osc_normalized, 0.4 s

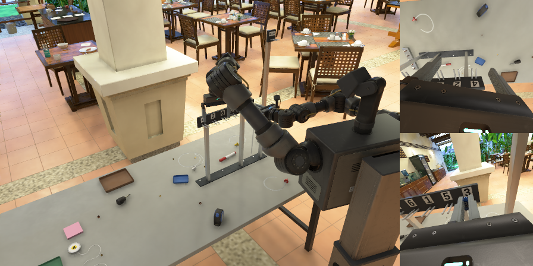R 628 152 428, 94 34 -7, 34 -94 0, 11. L 509 405 472, 0 0 -100, 0 100 0, 110. Base. Camera -731 804 1194, 82 -21 -53, -27 -96 -4

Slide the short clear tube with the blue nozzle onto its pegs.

[0.093, 0.031, -0.041, 0.000, 0.000, 0.000, 0.99, 0.000, 0.000, 0.000, 0.000, 0.000, 0.000, -1.00, 0.000, 0.000, 0.000]
